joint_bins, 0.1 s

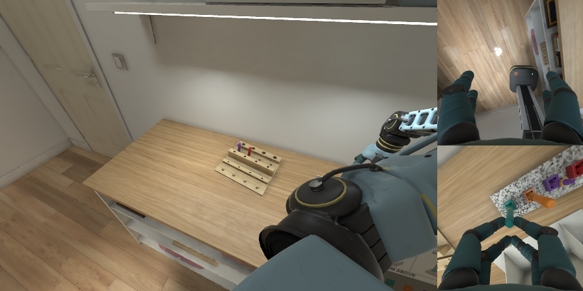R joints 48 131 -105 76 -44 56 -66, 5 -720 143, 0 0 -100, -99 12 0, 9, tips 18 -13 131, 19 12 131, -19 7 131, -19 -4 131. L joints 116 42 -101 86 -71 98 -47, 509 213 340, 0 0 -100, 0 -100 0, 112, tips 19 66 131, 19 -66 131, -19 -66 131, -19 66 131. Torso joints 727. Base. Head -46 41. Camera 110 -62 635, 52 -54 -66, -72 -70 0

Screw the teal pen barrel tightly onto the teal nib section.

119 125 130 126 137 126 163 0 128 128 128 128 128 128 128 128 128 128 128 128 128 128 128 128 128 128 128 255 128 128 128 128 128 128 128 128 128 128 128 128 128 128 128 128 128 128
